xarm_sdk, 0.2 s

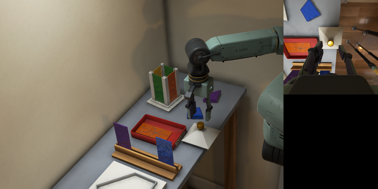R 576 -36 116, 0 0 -100, -96 -28 0, 48. Base. Camera -152 734 988, 65 -48 -59, -66 -74 -12
arm.set_servo_cartesian([576.1, -36.4, 116.2, -179.9, 0.2, -74.0])
arm.set_gripper_position(340)
base.move(0.0, 0.0, 0.0)

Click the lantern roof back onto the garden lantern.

arm.set_servo_cartesian([576.4, -36.0, 112.4, -179.9, 0.2, -74.0])
